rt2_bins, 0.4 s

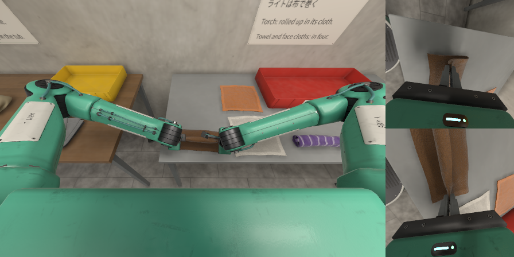R 441 -141 52, 43 -3 -90, 90 -7 43, 4. L 461 74 52, 44 -3 -90, 89 -6 45, 4. Base. Head 0 55. Camera 127 0 624, 57 0 -82, 0 -100 0

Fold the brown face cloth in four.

0 112 130 114 129 117 128 245 111 129 114 127 116 128 244 128 128 128 128 128
